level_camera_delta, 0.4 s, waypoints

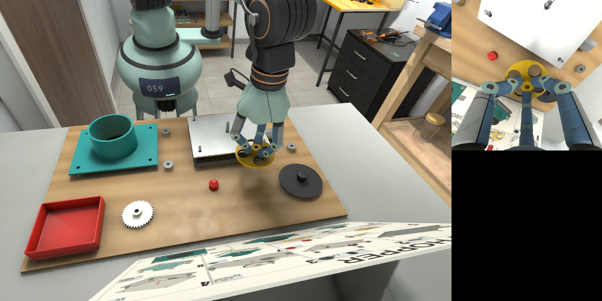R 81 362 375, 0 100 0, 98 0 21, 16, tips 0 -16 147, 14 8 146, -14 8 146. Base. Camera 470, 3 71 71, 100 -5 0

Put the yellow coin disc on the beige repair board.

R509571481499500500485t500509496i490494495m510494495 B500500500
